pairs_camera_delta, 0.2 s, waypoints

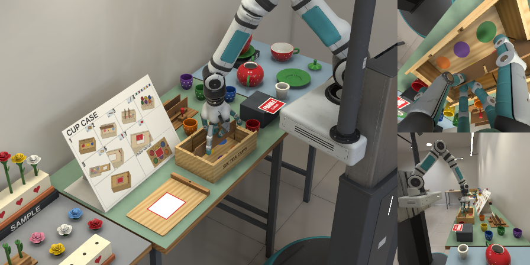R 67 4 2259, 7 74 67, -78 -38 50, 2, tips 0 -6 146, 89 -29 145, 6 8 147, -6 8 147, -89 -29 145. Base. Camera 1435, -1 -81 -59

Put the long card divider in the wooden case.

position x=+0 y=+10 z=+7 rotation rx=+0.0 ry=-0.1 rz=+0.1 grip=-2 thumb thumb_x=+0 thumb_y=+7 thumb_z=-4 index index_x=+0 index_y=+0 index_z=+0 middle middle_x=-6 middle_y=-7 middle_z=-5 ring ring_x=+6 ring_y=-7 ring_z=-5 little little_x=+0 little_y=+0 little_z=+0 | base forward=+0 left=+0 turn_left=+0.0
